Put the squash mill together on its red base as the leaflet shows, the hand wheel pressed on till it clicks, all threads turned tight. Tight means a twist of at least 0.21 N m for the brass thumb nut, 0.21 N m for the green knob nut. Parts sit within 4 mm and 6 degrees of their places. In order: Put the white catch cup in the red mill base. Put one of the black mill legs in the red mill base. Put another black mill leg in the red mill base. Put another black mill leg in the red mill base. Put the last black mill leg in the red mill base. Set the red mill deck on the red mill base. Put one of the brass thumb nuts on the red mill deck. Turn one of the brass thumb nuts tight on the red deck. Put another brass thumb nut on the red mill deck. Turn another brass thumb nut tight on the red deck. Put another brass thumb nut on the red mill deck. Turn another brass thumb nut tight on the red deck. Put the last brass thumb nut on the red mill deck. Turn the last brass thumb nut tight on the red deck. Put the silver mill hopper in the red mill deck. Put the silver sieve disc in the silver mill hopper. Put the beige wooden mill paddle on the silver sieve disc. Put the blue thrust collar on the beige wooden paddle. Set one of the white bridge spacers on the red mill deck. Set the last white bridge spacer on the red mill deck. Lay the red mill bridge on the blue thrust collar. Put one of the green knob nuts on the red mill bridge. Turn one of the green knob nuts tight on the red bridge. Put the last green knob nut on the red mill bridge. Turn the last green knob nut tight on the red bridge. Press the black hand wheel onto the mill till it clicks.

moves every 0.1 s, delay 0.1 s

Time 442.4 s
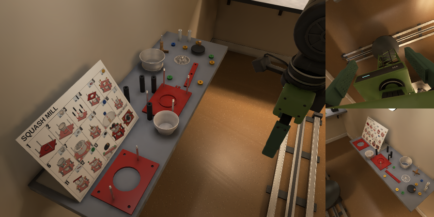C546 R563601339500600500553500585104e625449299

hold
R500501500
R500504500e500505500
R500509500e501510500
R500514500e501514499
R500517500e501518499
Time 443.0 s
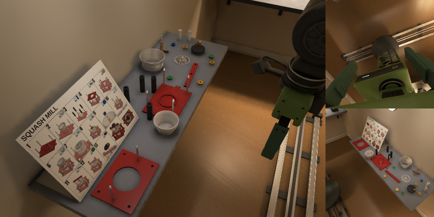C546 R563604339500600500553500585104e625452299

R500521500e499520500
R500524500e496521502
R500525500e495521503
R500522500e498520501
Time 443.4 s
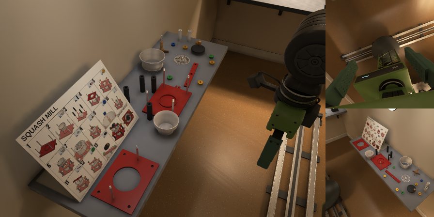C546 R563614339501600500553500585104e623461300

R500520500e500520500
R500520500e500520500
R499519500e501520499
R500519500e501520499
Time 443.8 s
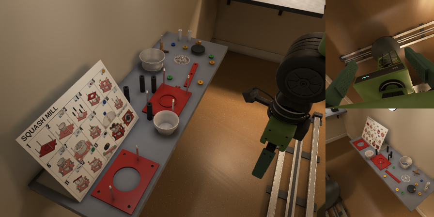C546 R563623339501600500553500585104e623470300

R500521500e500520500
R500521500e500521500
R500521500e500521500
R500520500e501521499
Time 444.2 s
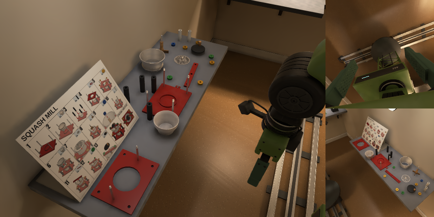C546 R563632339501600500553500585104e623479300

R500521500e501521500
R500521500e500521500
R500520500e501521499
R500520500e501521499
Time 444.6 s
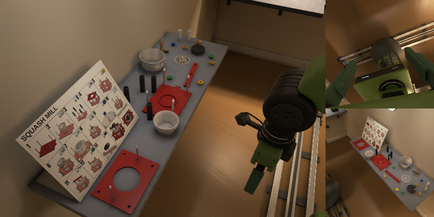C546 R563642339500600500553500585104e623489300

R500520500e500521500
R500521500e500520500
R500520500e500520500
R500520500e500520500
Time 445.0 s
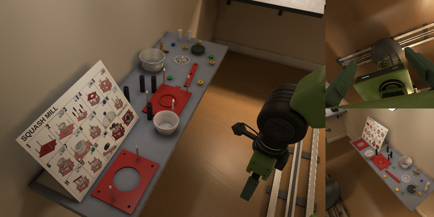C546 R563651339501600500553500585104e623498300

R500521500e500520500
R500520500e501521500
R500520500e501521499
R500520500e501521500
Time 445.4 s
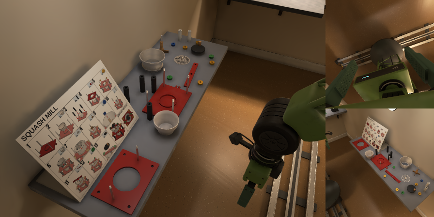C546 R563660339500600500553500585104e623507300

R500519500e502520499
R500515500e505520497
R500510500e505515497
R500505500e502507499
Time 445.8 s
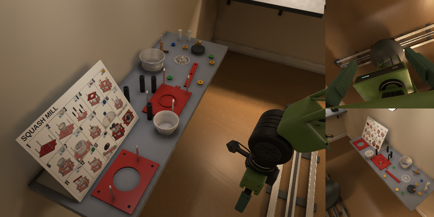C546 R563667339500600500553500585104e625515299

hold
hold
hold
hold
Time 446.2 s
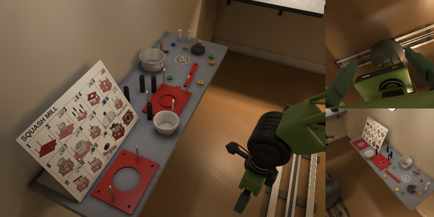C546 R563668339500600500553500585104e625515299

hold
B500492492
B500478478
B500464463
B501455454
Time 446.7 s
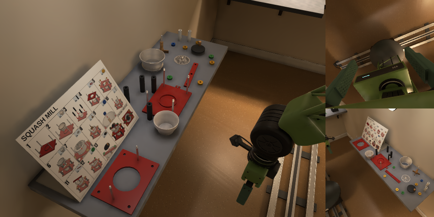C546 R570668351501600500558500581104e629515308

B503455454
B504462461
B503475473
B502490489
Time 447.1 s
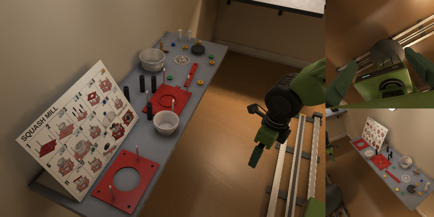C546 R584668376500600499567500574104e638515326

hold
hold
hold
hold
